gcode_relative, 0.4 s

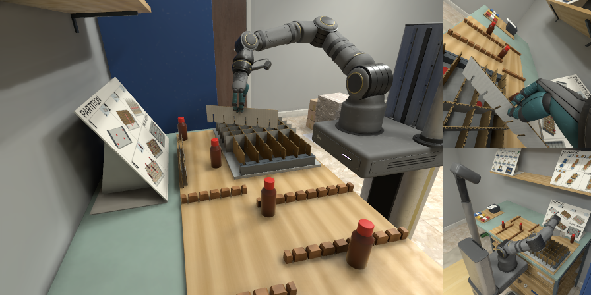R 467 -54 161, 1 0 -100, 53 84 0, 0, tips 13 33 105, 18 44 104, 3 44 105. Base. Camera 662 695 402, -15 -89 -44, -98 19 -5

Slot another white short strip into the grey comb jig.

G91 G1 X-31.2 Y25.7 Z2.0 A-0.1 B-0.2 C15.4 S0.0
